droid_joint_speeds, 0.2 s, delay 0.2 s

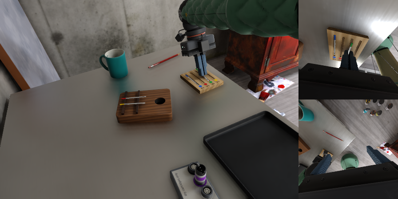R joints 108 33 -95 80 104 -97 47, 896 -165 1145, 0 0 -100, 0 -100 0, 110. L joints 102 26 -111 95 104 -93 15, 759 76 891, -22 27 -94, -78 -63 0, 3. Torso joints 590. Camera 744 758 1314, 25 -74 -62, -97 -24 -11

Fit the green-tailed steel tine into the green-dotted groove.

[0.00, 0.00, 0.00, 0.00, 0.00, 0.00, 0.00, 0.00, -0.01, -0.01, 0.00, -0.01, 0.00, 0.00, 0.00, 0.82, 0.000]
